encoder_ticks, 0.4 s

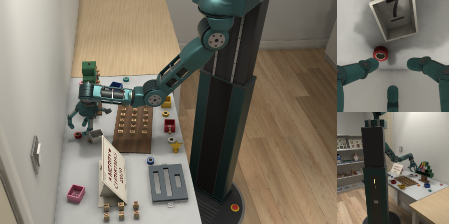R joints 48 33 68 -33 -99 -62, 394 -432 76, 28 -24 -93, 94 27 21, 50, tips 0 -33 152, 29 17 153, -29 17 152. Torso joints 703. Base. Camera 1217 556 1228, -64 -41 -64, -57 82 4
2599,2421,2826,1678,923,1338,50,0,-33,152,29,17,153,-29,17,152,703,0,0,2048

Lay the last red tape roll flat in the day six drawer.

2617,2468,2702,1663,994,1333,50,0,-33,153,29,17,153,-29,17,153,703,0,0,2048
